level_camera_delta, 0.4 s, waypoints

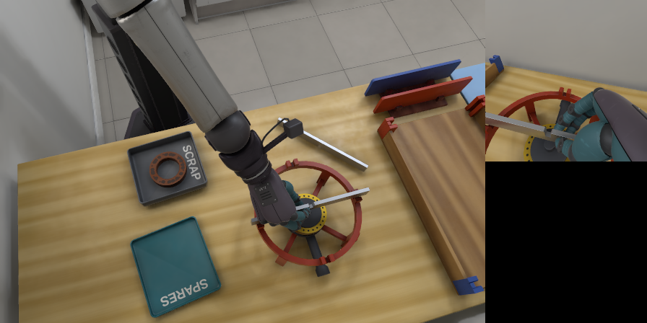R 120 686 207, 53 84 11, 19 1 -98, 2, tips 14 37 124, 25 53 125, 6 55 125, -10 43 56, -22 42 51. Camera 807, 0 91 41, 100 0 0

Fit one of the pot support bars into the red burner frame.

R499505500500500500498t505524490i496486494m500491495r500500499l500500500
